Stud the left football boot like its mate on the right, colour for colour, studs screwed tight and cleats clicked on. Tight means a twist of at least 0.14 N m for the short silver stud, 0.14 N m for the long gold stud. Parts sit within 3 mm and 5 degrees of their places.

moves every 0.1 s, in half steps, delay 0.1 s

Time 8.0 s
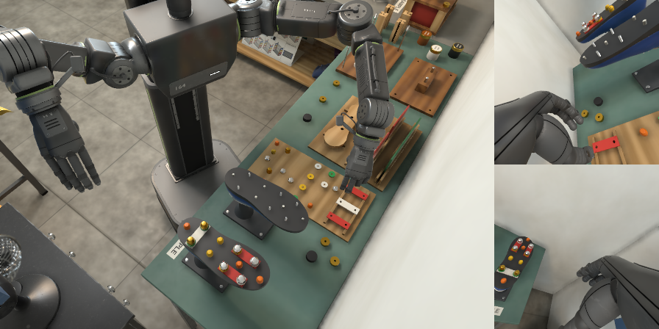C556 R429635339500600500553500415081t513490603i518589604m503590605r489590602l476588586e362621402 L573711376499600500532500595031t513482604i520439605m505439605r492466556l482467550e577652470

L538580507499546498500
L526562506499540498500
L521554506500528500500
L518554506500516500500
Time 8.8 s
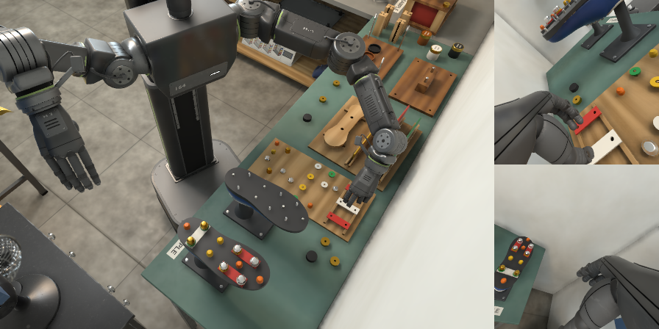C556 R429635339500600500553500415081t513490603i518589604m503590605r489590602l476588586e362621402 L582735377499600500558500581031t513483604i520438605m505439605r492466556l482467550e574672462

L503528503
hold
hold
hold
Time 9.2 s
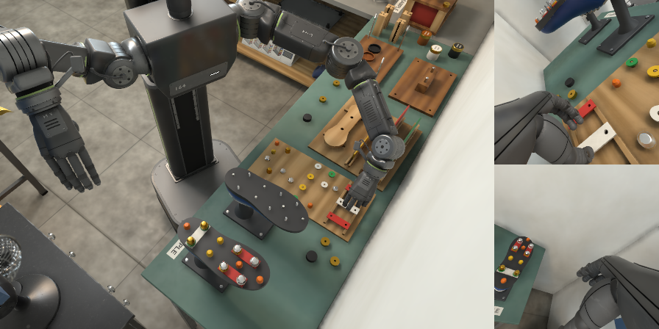C556 R429635339500600500553500415081t513490603i518589604m503590605r489590602l476588586e362621402 L583740377500600500558500581031t513483604i520438605m505439605r492466556l482467550e573675461

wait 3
L497496503
hold
hold
L500498503
hold
hold
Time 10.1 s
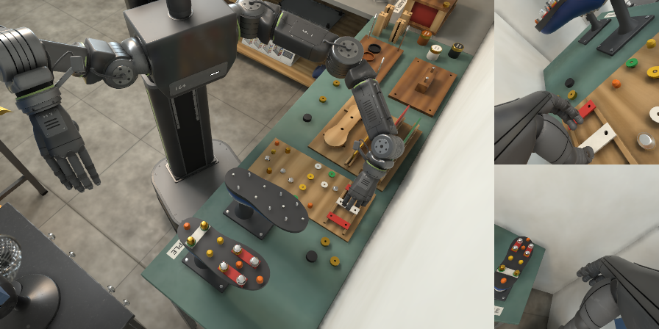C556 R429635339500600500553500415081t513490603i518589604m503590605r489590602l476588586e362621402 L583739377500600500558500581031t513483604i520438605m505439605r492466556l482467550e573674461

L501514502
L501530502
L501536502
L498534501
L498528501
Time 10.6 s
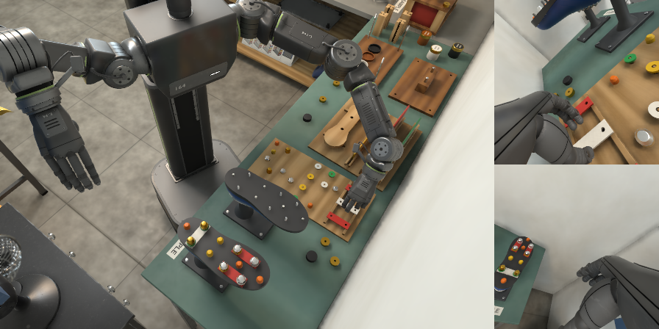C556 R429635339500600500553500415081t513490603i518589604m503590605r489590602l476588586e362621402 L583743377500600500558500581031t513483604i520438605m505439605r492466556l482467550e572677460

L500526503
hold
hold
hold
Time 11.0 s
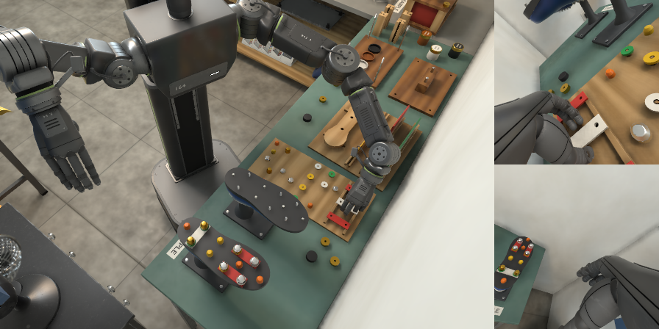C556 R429635339500600500553500415081t513490603i518589604m503590605r489590602l476588586e362621402 L583747377500600500558500581031t513483604i520438605m505439605r492466556l482467550e571680459

Lt500498500i500502500m500502500
Lt500496500i500504500m500504500
hold
Lt500497500i500504500m500504500
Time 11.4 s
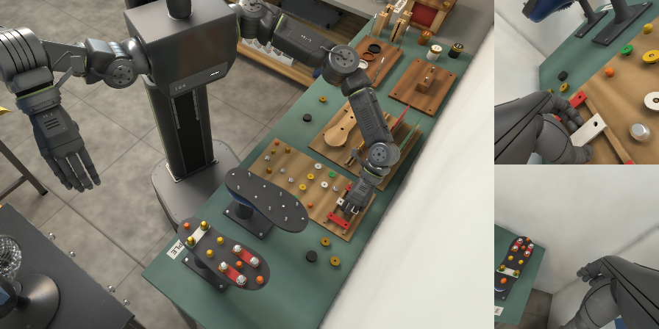C556 R429635339500600500553500415081t513490603i518589604m503590605r489590602l476588586e362621402 L583748377500600500558500581026t513480604i520441605m505441605r492466556l482467550e571680459

Lt500497500i500504500m500504500
Li500504500m500504500
Lt500502500i500504500m500504500
Lt500498500i501500500m499500500
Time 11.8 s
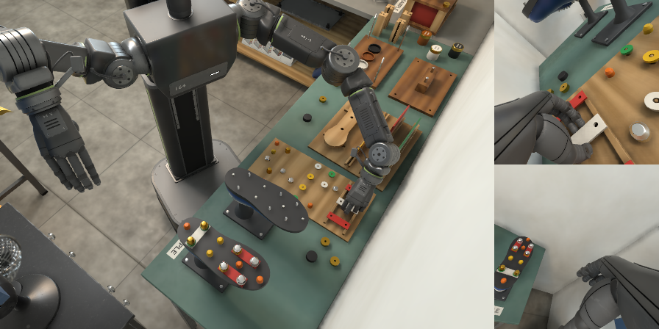C556 R429635339500600500553500415081t513490603i518589604m503590605r489590602l476588586e362621402 L583748377500600500558500581021t513479604i520445605m505445605r492466556l482467550e571680459

Lt500496500i500499500m500499500r500500498l500500498
Lt500494500i500500499m500500499
Lr500500498
Li500503500m500503500r500499498l500499498
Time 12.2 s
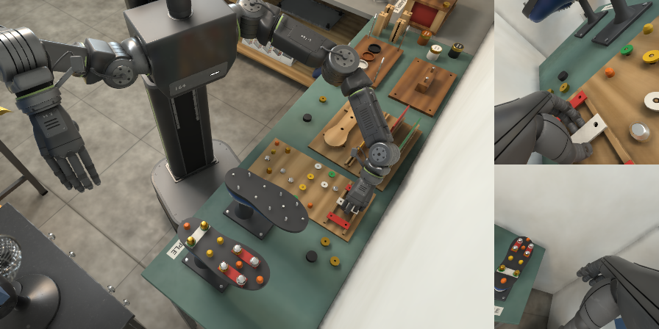C556 R429635339500600500553500415081t513490603i518589604m503590605r489590602l476588586e362621402 L583748377500600500558500581020t513478605i520444605m505444605r492466554l482467549e571680459

Lt500497499
hold
hold
L497480503
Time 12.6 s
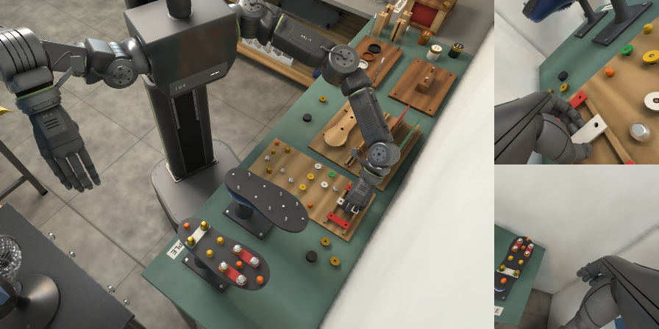C556 R429635339500600500553500415081t513490603i518589604m503590605r489590602l476588586e362621402 L583748377500600500558500581020t513478605i520445606m505445606r492465552l482466547e571680459

L491456502499496498500
L480426501499492498500
L470408502500488500500e523438533
L463412500500476500500e522434531
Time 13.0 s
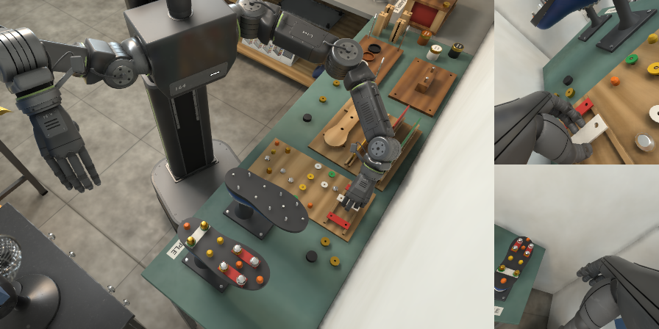C556 R429635339500600500553500415081t513490603i518589604m503590605r489590602l476588586e362621402 L581740377501600500556500583020t513478605i520445606m505445606r492465552l482466547e573676461

L460424500500466500500e518432532
L453430501498458501500e513430531
L445426500498454501500e507418526
L438420501498454501500e500412518
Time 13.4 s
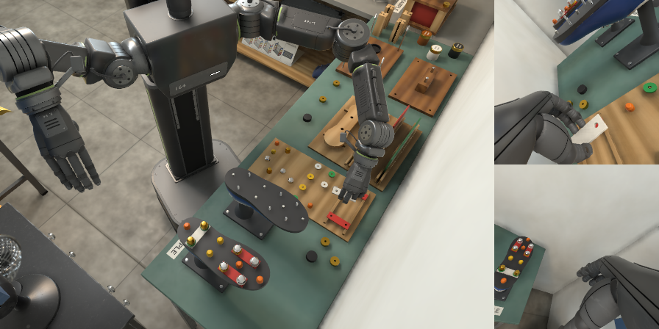C556 R429635339500600500553500415081t513490603i518589604m503590605r489590602l476588586e362621402 L574727376501600500539500592020t513478605i520445606m505445606r492465552l482466547e577664467

L432416501500452503500e491406508
L431414499500452503500e487416503
L431414499500452503500t501495499i499501499e482422497
L431414499498452501500e478426493
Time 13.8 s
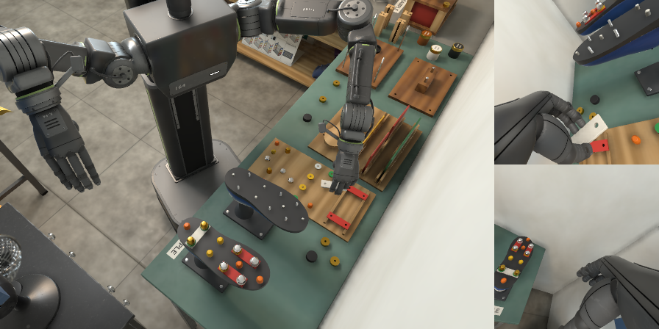C556 R429635339500600500553500415081t513490603i518589604m503590605r489590602l476588586e362620402 L563714376501600500513500599020t513478605i520445606m505445606r492465552l482466547e576649470

L431416499500452500500
L429424498500452500500
L426434498500452500500
L418448497498452501500
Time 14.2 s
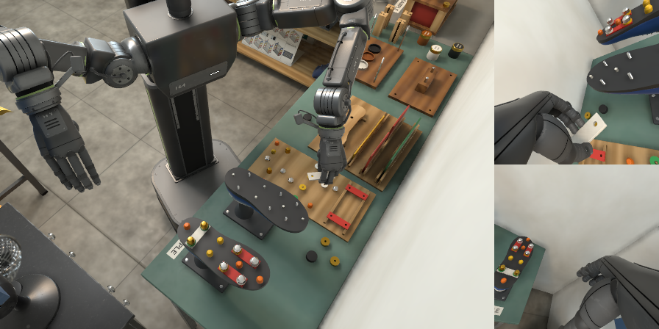C556 R429635339500600500553500415081t513490603i518589604m503590605r489590602l476588586e362620402 L552700376501600500486500599020t513478604i519445605m505445606r492465552l482466547e572637468

L408462498498452501500e448446450
L398476498498452501500
L392490498500452500500
L390498498500452500500
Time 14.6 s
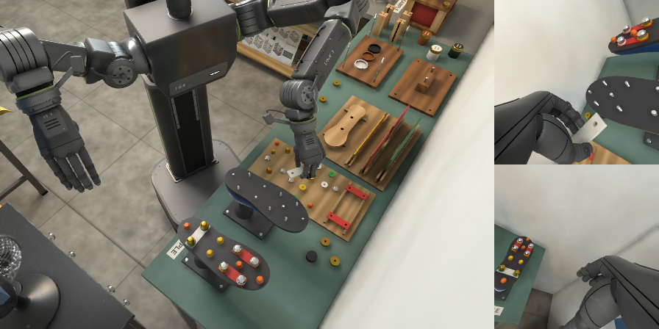C556 R429635339500600500553500415081t513490603i518589604m503590605r489590602l476588586e362620402 L536694375500600500459500591020t513478604i519445605m505445606r492465552l482466547e564628461

L390502498500452500500e412468417
L392504498500452500500e399466420
L398504498500454500500e397472427
L412506499500454500500e407484438
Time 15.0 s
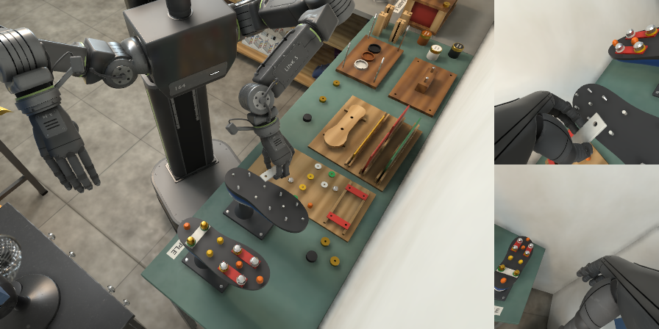C556 R429635339500600500553500415081t513490603i518589604m503590605r489590602l476588586e362620402 L518695374501600500436500577020t513478604i519445605m505445606r492465552l482466547e550622448

L429506501498458501500e416488449
L443512502498468501500e428494459
L450518501500480500500e437496467
L462530502e461512470
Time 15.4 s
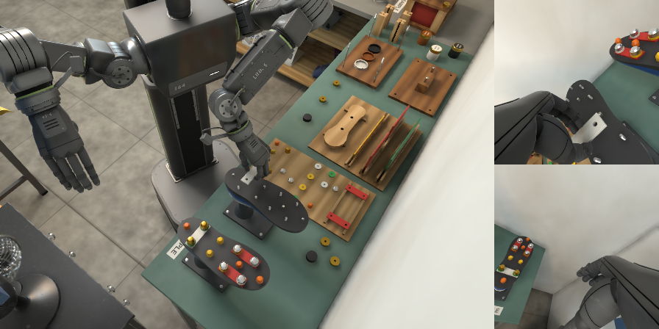C556 R429635339500600500553500415081t513490603i518589604m503590605r489590602l476588586e362620402 L506696373500600500420500561020t513478604i519445605m505445606r492465552l482466547e536619439

L472534501e485528471
L484528503e500528479
Lt499496499m500502499
hold
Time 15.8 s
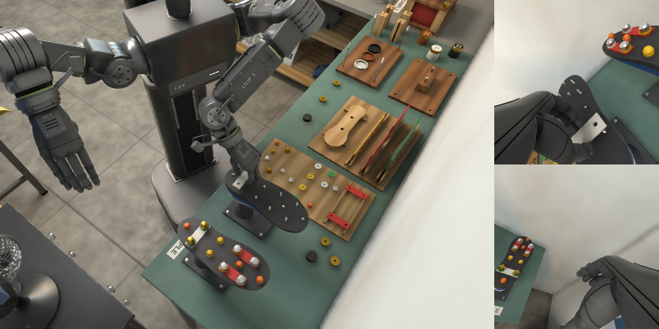C556 R429635339500600500553500415081t513490603i518589604m503590605r489590602l476588586e362620402 L501701373501600501419500558020t513478604i519445605m505445606r492465552l482466547e531622434

L500500503
hold
hold
L503504503
L503510503498500501500
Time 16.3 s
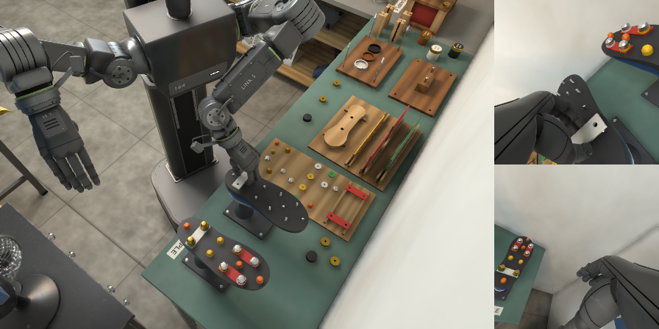C556 R429635339500600500553500415081t513490603i518589604m503590605r489590602l476588586e362620402 L501702373501600500419500559020t513478604i519445605m505445605r492465552l482466547e531623433

L501514504
L501516504
L500518503
L501516502t501497499i500501500e508520491
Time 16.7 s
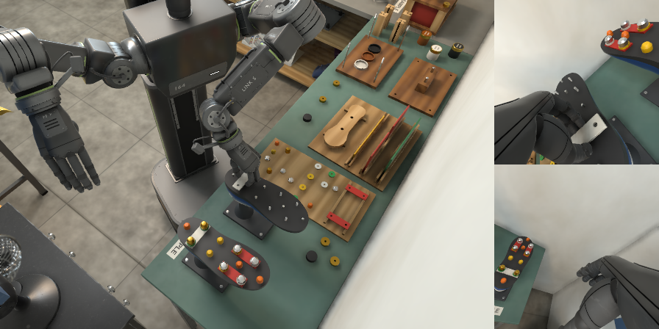C556 R429635339500600500553500415081t513490603i518589604m503590605r489590602l476588586e362620402 L501704373500600500419500559020t513478604i519445605m505445605r492465552l482466547e532624433

L501512502t500499500m500501500e509518492
Lt500501500i500499500m500499500
Lt500501500m500498500
Lt500502500i500498500m500497500
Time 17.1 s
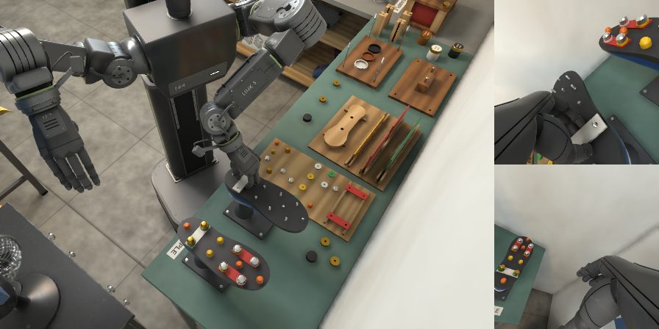C556 R429635339500600500553500415081t513490603i518589604m503590605r489590602l476588586e362620402 L501706373500600500419500559021t513479604i519445605m505445605r492465552l482466547e533626432

Lt500503500i500497500m500497500
L500500503t500504500i500497500m500497500
Lm500497500
Lt499504500
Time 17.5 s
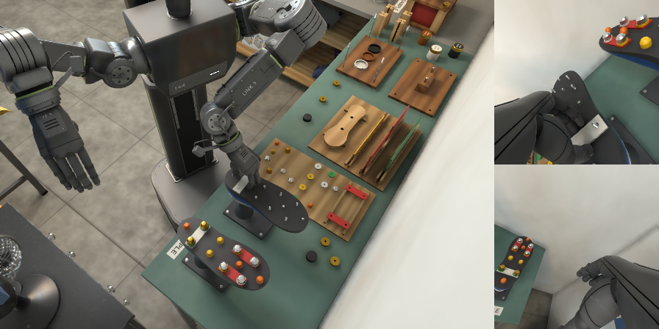C556 R429635339500600500553500415081t513490603i518589604m503590605r489590602l476588586e362620402 L501706373500600500419500559025t513480604i519442605m505442605r492465552l482466547e533627432

Li500499500
Li500499500m500499501
hold
Lt500501501
Lt500499500i500501500
hold
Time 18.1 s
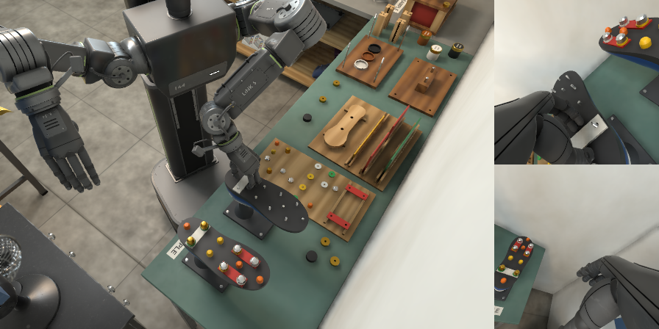C556 R429635339500600500553500415081t513490603i518589604m503590605r489590602l476588586e362620402 L501706373500600500419500559031t512484604i519440605m505441605r492465552l482466547e533626432

L504488502t501500500i500499500m500497500
L510468502500502500500i500499500e494470518
L524448500500508500500i500499500m500497500r500500501l500500501e503458531
L545440500500516500500i500499500m500499500r500500502e525458544
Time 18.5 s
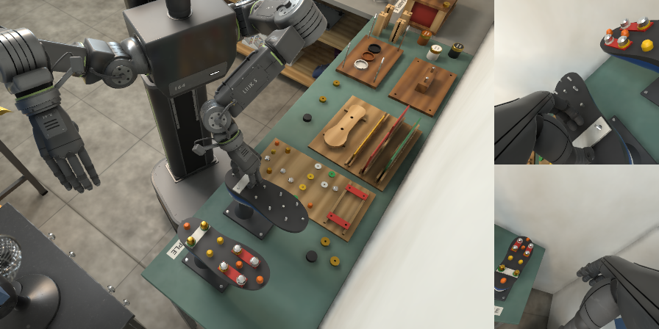C556 R429635339500600500553500415081t513490603i518589604m503590605r489590602l476588586e362620402 L502704373500600500419500559032t513483604i519440605m505438605r492465552l482466547e533625433

L561448497500526500500l500500501
L568466496500536500500i500499500m500501500r500500502l500500501e573498548
L577480494500544500500
L588490492500548500500l500500501
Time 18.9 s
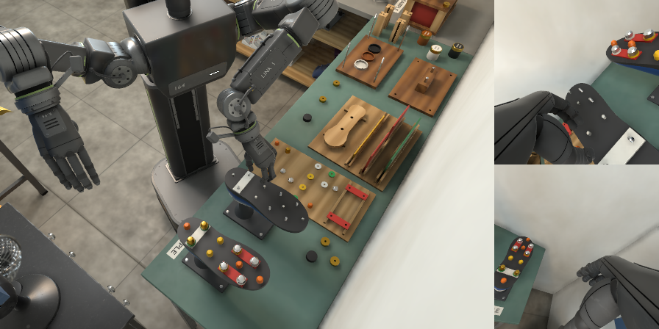C556 R429635339500600500553500415081t513490603i518589604m503590605r489590602l476588586e362620402 L512696372500600500430500571033t513484604i520439605m505438606r492466554l482466548e539620440

L601494492500550500500t500499500r500501501l501501502
L607496492500550500500
L610496492497550500500
L611494491497550500500
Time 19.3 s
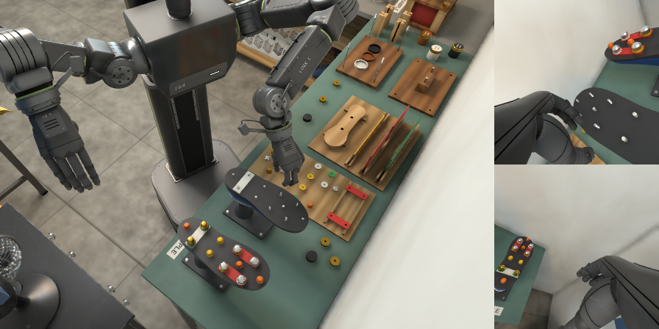C556 R429635339500600500553500415081t513490603i518589604m503590605r489590602l476588586e362620402 L528695370500600501453499588032t513483604i520439605m505438605r492466556l482467550e554624450

L614496491497550500500e560542554
L614498491500550500500
L610510492499550498500
L601524492499550498500
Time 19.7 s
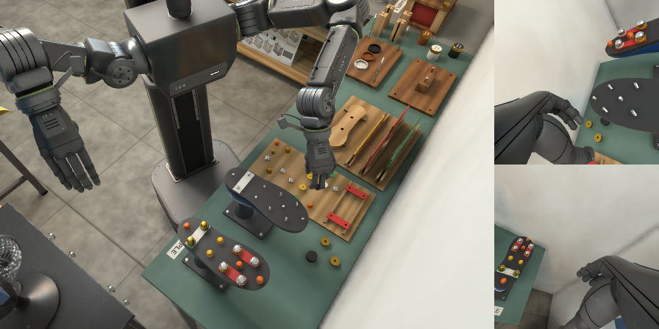C556 R429635339500600500553500415081t513490603i518589604m503590605r489590602l476588586e362621402 L546694368499600501480499598032t513483604i520439605m505438605r492467556l482467550e565631460

L587542493499550498500
L567554495497550500500
L553568497497550500500
L541582499499550498500
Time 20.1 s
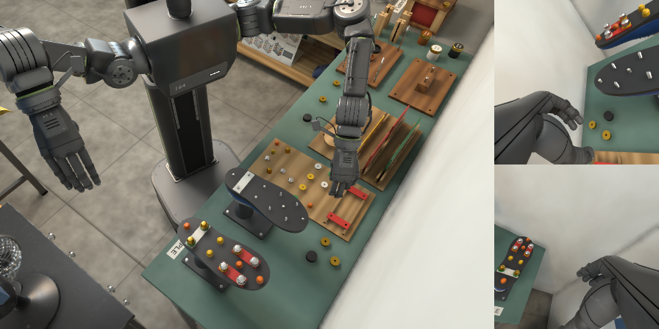C556 R429635339500600500553500415081t513490603i518589604m503590605r489590602l476588586e362621402 L560701367499600500508500600032t513483604i520439605m505438605r492467556l482467550e572643463

L537592500499550498500
L534596500499550498500e499586474
L530588498499550498500
L523572499500548500500
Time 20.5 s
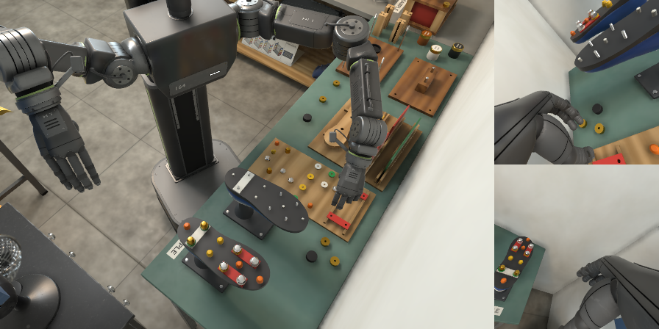C556 R429635339500600500553500415081t513490603i518589604m503590605r489590602l476588586e362621402 L567717366500600500536500593032t513483604i520439605m505438605r492467556l482467550e574658461

L517558501498542501500
L514552501498532501500
L513554502499520498500
L511560501499510498500
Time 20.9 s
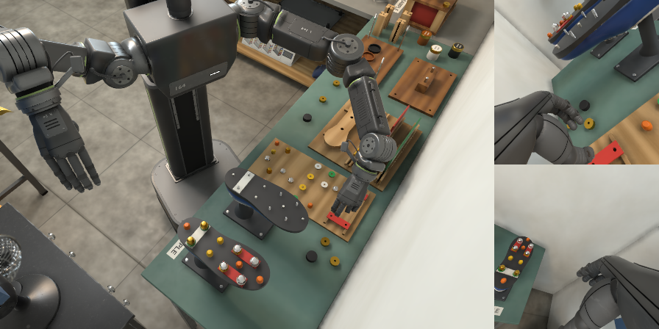C556 R429635339500600500553500415081t513490603i518589604m503590605r489590602l476588586e362620402 L570727366499600500556500583032t513483604i520439605m505438605r492467556l482467550e571668455

L511564501
L508562501
L504548502
hold
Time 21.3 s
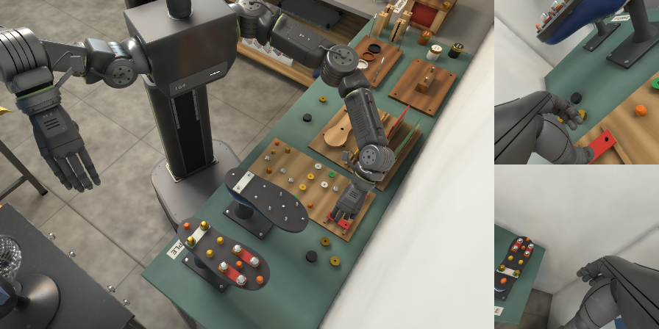C556 R429635339500600500553500415081t513490603i518589604m503590605r489590602l476588586e362620402 L572737365500600500558500581032t513483604i519439605m505438605r492467556l482467550e569675452

L500510503
hold
hold
hold
L500514503
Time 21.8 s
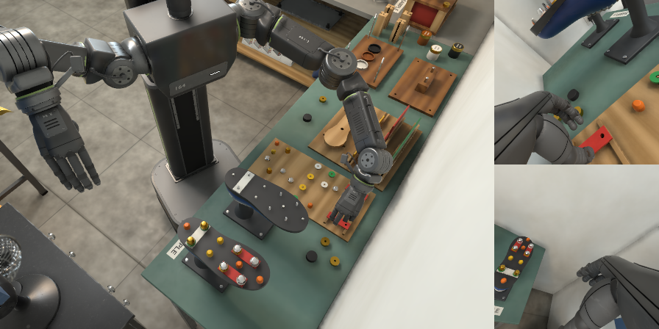C556 R429635339500600500553500415081t513490603i518589604m503590605r489590602l476588586e362620402 L572740365500600500558500581032t513483605i520439605m505438605r492467556l482467550e568677452

L500528503
L500536503
L501532502e487514488
L501528502
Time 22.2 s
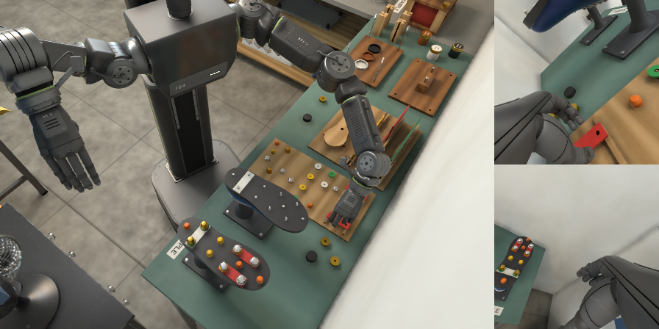C556 R429635339500600500553500415081t513490603i518589604m503590605r489590602l476588586e362620402 L572744365500600500558500581032t513483604i520439605m505438605r492467556l482467550e567679451

L500524503
L500516503
hold
hold
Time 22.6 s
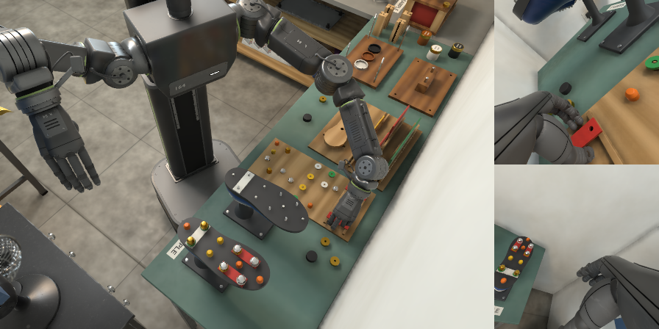C556 R429635339500600500553500415081t513490603i518589604m503590605r489590602l476588586e362620402 L572748365500600500558500581032t513483604i520439605m505438605r492467556l482467550e565681450

Lt500497500i500502500m500503500
Lt500495500i500504500m500506500
hold
Lt499496500i500504500m500506500
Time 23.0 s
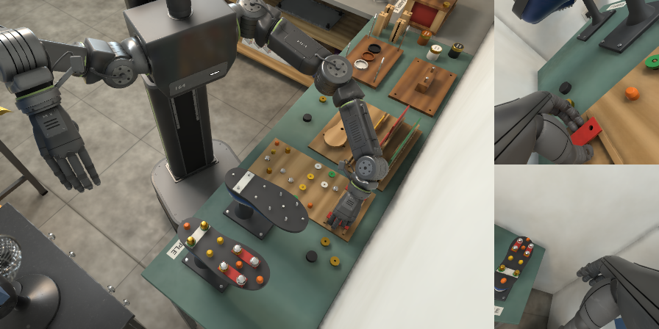C556 R429635339500600500553500415081t513490603i518589604m503590605r489590602l476588586e362620402 L572748365500600500558500581025t513479605i519442605m505442606r492467556l482467550e565682450

Lt499496500i500504500m500506500
Lt500501500i500504500m500501499
Li500504500m500500499
Lt500495499i501500500m500503499r500500499l500500499
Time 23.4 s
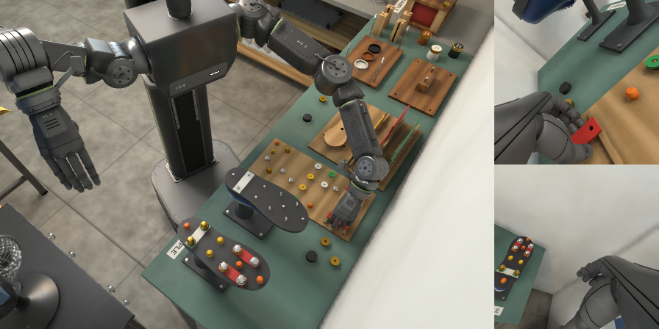C556 R429635339500600500553500415081t513490603i518589604m503590605r489590602l476588586e362620402 L572748365500600500558500581021t513479605i520445605m505445605r492467556l482467550e565682450

Lt500493499i500499500m500504500r500500498l500500498
hold
Lt500495499i499501500m500504499r500500498l500500498
hold
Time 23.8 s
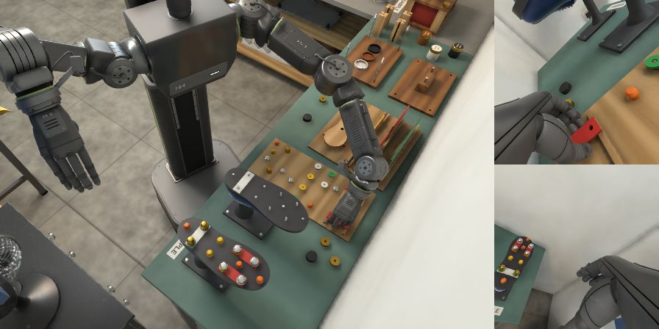C556 R429635339500600500553500415081t513490603i518589604m503590605r489590602l476588586e362620402 L572748365500600500558500581020t513478605i520444605m506446606r492467554l482467549e565682450

Lr500499498l500499499
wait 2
L498476504
L497450503
L496414501
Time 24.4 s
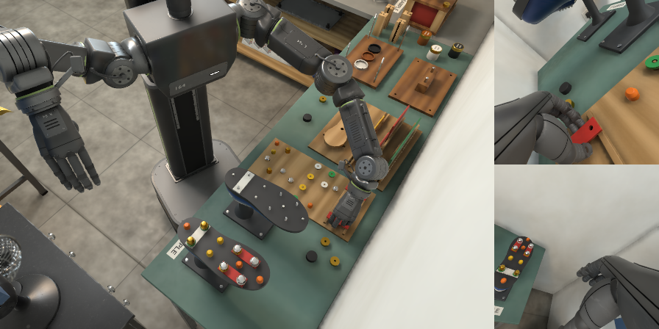C556 R429635339500600500553500415081t513490603i518589604m503590605r489590602l476588586e362620402 L572748365500600500558500581020t513478605i519445606m506446606r492466552l482466547e566681450

L489386499
L485368497e519422513
L479360497
L476358497
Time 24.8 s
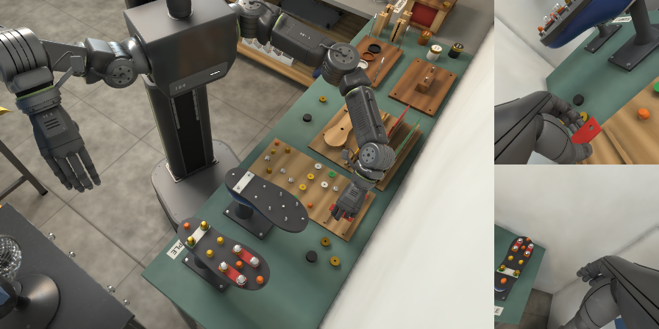C556 R429635339500600500553500415081t513490603i518589604m503590605r489590602l476588586e362620402 L571731365500600500558500581020t513478605i519445606m506446606r492466552l482466547e569672453

L472356495
L464360492
L450370488e488434489
L421402479e480444480
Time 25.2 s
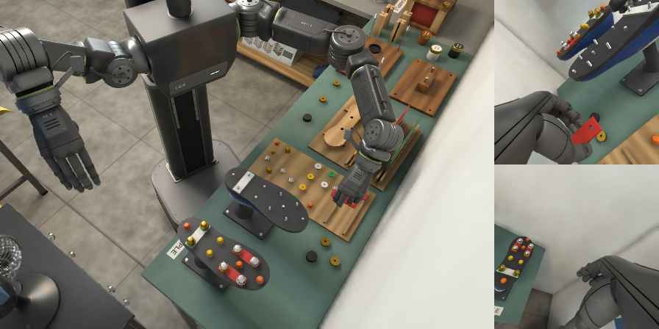C556 R429635339500600500553500415081t513490603i518589604m503590605r489590602l476588586e362620402 L566708364500600500558500581020t513478605i519445606m506446606r492466552l482466547e571659454

L393438471e474456467
L372470465e469470461
L365490463e465480454
L366502465e461484452
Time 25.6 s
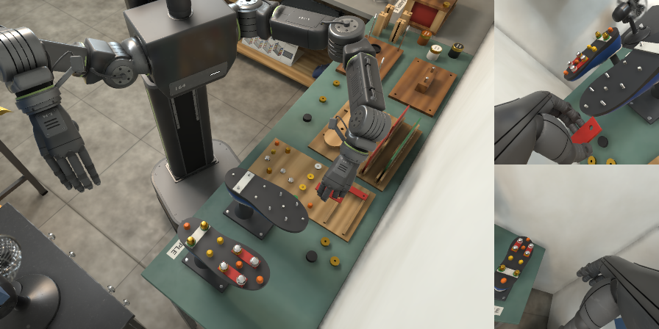C556 R429635339500600500553500415081t513490603i518589604m503590605r489590602l476588586e362620402 L551695359500600500558500581020t513478605i519445606m506446606r492466552l482466547e567651451

L373508467e457488447
L391516472e459494453
L415522478e466502461
L443532486e476508473
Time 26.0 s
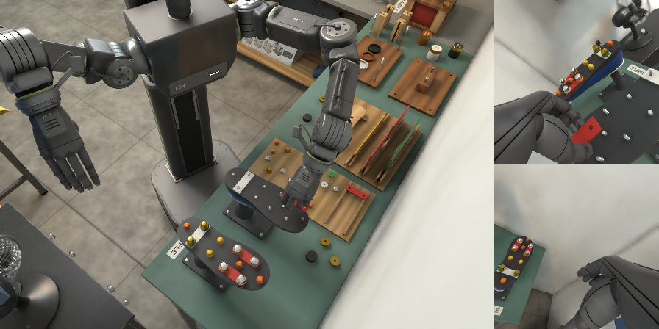C556 R429635339500600500553500415081t513490603i518589604m503590605r489590602l476588586e362620402 L530696353500600500558500581020t513478605i519445606m506446606r492466552l482466547e560648443

L465536493
L483530499
hold
hold
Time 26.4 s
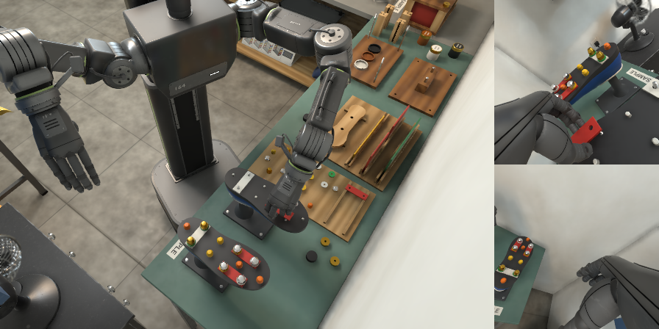C556 R429635339500600500553500415081t513490603i518589604m503590605r489590602l476588586e362620402 L522701350500600500558500581020t513478605i519445606m506446606r492466552l482466547e557650439

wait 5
L503498503
hold
hold
hold
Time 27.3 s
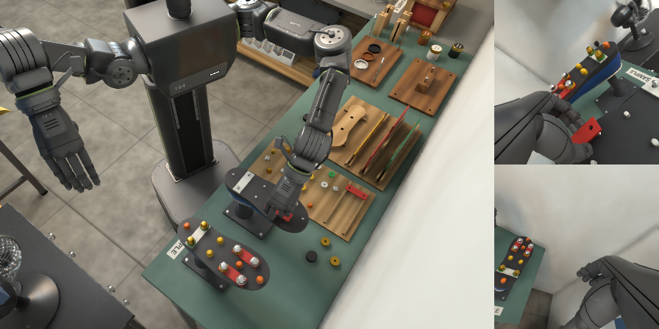C556 R429635339500600500553500415081t513490603i518589604m503590605r489590602l476588586e362620402 L522702350500600500558500581020t513478605i519445606m506446606r492466552l482466547e558650439

L501504504
L501508502500502500500
L501512502
L501514502
L500514503
